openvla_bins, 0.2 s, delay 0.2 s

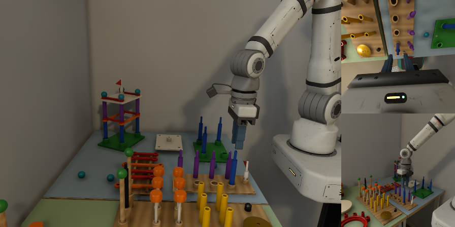R 192 83 719, -4 95 29, -1 -30 96, 30. Camera 433, 4 -96 -29

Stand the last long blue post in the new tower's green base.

128 134 130 128 128 128 69
